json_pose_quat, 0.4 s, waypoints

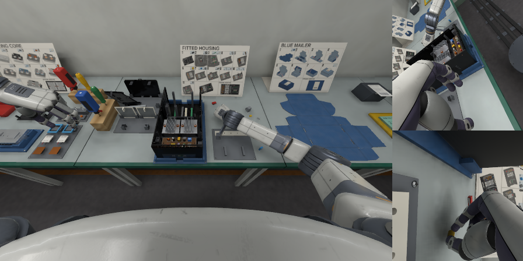R 650 -166 15, 46 -45 -77, 71 71 0, 2, tips 16 32 124, 16 55 125, 7 44 67, -10 41 60, -21 41 54. L 389 429 278, 0 0 -100, -9 100 0, 54, tips 15 -12 124, 24 -81 126, 6 -82 126, -10 -40 66, -21 -39 59. Base. Head 0 54. Camera 123 0 614, 58 0 -81, 0 -100 0
{"right": {"position": [0.650, -0.166, 0.015], "rotation": [0.316, 0.360, 0.868, -0.129], "gripper": 0.002, "thumb": [0.016, 0.032, 0.124], "index": [0.016, 0.055, 0.125], "middle": [0.007, 0.044, 0.067], "ring": [-0.010, 0.041, 0.060], "little": [-0.021, 0.041, 0.054]}, "left": {"position": [0.389, 0.429, 0.278], "rotation": [0.002, -0.044, 0.999, 0.000], "gripper": 0.054, "thumb": [0.015, -0.012, 0.124], "index": [0.024, -0.081, 0.126], "middle": [0.006, -0.082, 0.126], "ring": [-0.010, -0.040, 0.066], "little": [-0.021, -0.039, 0.059]}, "base": [0.000, 0.000, 0.000], "head": [0.001, 0.949]}

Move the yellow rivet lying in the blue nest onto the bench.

{"right": {"position": [0.650, -0.166, 0.009], "rotation": [0.317, 0.359, 0.868, -0.129], "gripper": 0.000, "thumb": [0.017, 0.038, 0.123], "index": [0.017, 0.051, 0.124]}, "left": {"position": [0.389, 0.430, 0.278], "index": [0.023, -0.082, 0.126], "middle": [0.006, -0.081, 0.126], "little": [-0.021, -0.040, 0.059]}, "head": [0.001, 0.948]}
